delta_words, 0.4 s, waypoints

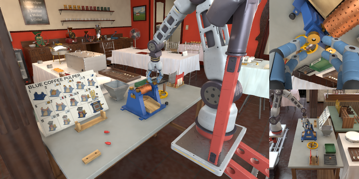R 126 360 1042, 1 97 25, -100 0 2, 32, tips 18 -24 147, 18 24 147, -18 24 147, -18 -24 146. Base. Camera 550, -1 38 92, 100 3 0

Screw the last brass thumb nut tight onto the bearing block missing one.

R left 10 near 3 ccw 38 open 1t500500499i500501501m500499499r500500500 B500500500
